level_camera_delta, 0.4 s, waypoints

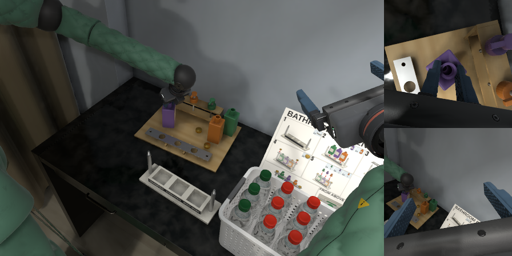R 253 267 381, -3 21 98, 89 -43 12, 110. L -57 765 908, -27 88 38, 82 0 58, 23. Base. Camera 896, 3 71 71, 100 -5 0

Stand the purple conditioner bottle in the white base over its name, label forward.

R500500500500500500500 L500495500500500501477 B500500500
